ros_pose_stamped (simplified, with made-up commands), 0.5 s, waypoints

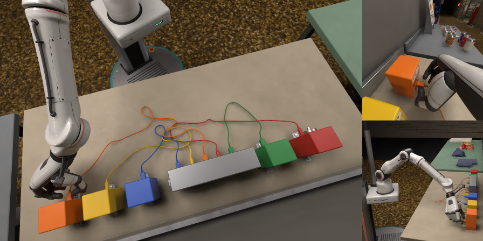R 657 -581 863, 46 -21 -86, -42 -91 -1, 17, tips 24 39 154, 24 94 156, 9 61 105, -14 58 91, -31 56 84. Base. Camera 865 -220 1510, -29 16 -94, 59 81 -4
pose: {position: {x: 0.6569, y: -0.5808, z: 0.8630}, orientation: {x: 0.942, y: -0.210, z: 0.255, w: 0.052}}
gripper: {position: 0.0175}
thumb: {thumb_x: 0.0236, thumb_y: 0.0390, thumb_z: 0.1545}
index: {index_x: 0.0243, index_y: 0.0942, index_z: 0.1562}
middle: {middle_x: 0.0091, middle_y: 0.0615, middle_z: 0.1047}
ring: {ring_x: -0.0141, ring_y: 0.0583, ring_z: 0.0906}
little: {little_x: -0.0305, little_y: 0.0555, little_z: 0.0839}
base: {forward: 0.0000, left: 0.0000, turn_left: 0.000}

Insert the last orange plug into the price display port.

pose: {position: {x: 0.5936, y: -0.5556, z: 0.9422}, orientation: {x: 0.942, y: -0.211, z: 0.254, w: 0.051}}
gripper: {position: 0.0173}
thumb: {thumb_x: 0.0238, thumb_y: 0.0400, thumb_z: 0.1539}
index: {index_x: 0.0243, index_y: 0.0944, index_z: 0.1562}
middle: {middle_x: 0.0091, middle_y: 0.0614, middle_z: 0.1045}
ring: {ring_x: -0.0140, ring_y: 0.0573, ring_z: 0.0934}
little: {little_x: -0.0302, little_y: 0.0556, little_z: 0.0842}
